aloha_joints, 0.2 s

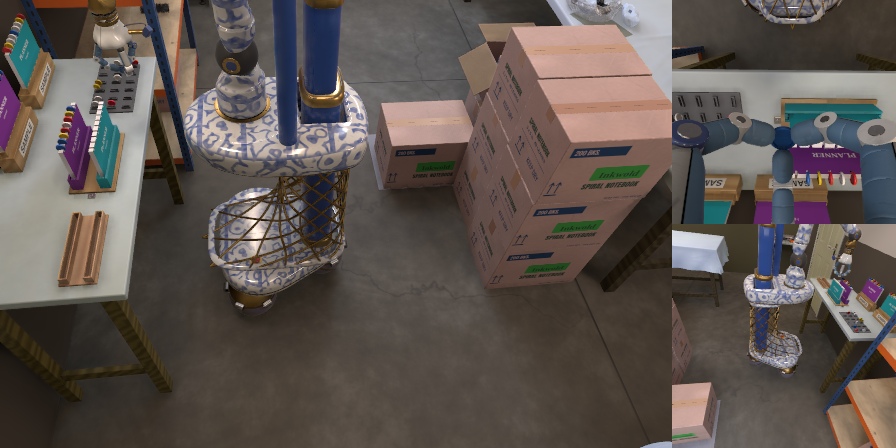R joints 16 -2 9 127 0 55 -68, 368 -41 1003, -1 0 -100, 50 87 0, 17, tips 0 -17 132, 14 7 132, -15 8 133. Torso joints 513. Base. Camera -4 1181 1915, -12 -58 -80, -99 13 6
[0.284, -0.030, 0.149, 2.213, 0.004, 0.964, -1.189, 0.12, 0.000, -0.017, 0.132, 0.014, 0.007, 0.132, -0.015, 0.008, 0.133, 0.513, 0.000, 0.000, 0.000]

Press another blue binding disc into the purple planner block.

[0.285, -0.033, 0.147, 2.215, 0.006, 0.964, -1.193, 0.02, 0.000, -0.014, 0.131, 0.012, 0.007, 0.131, -0.011, 0.006, 0.130, 0.513, 0.009, 0.004, -0.001]
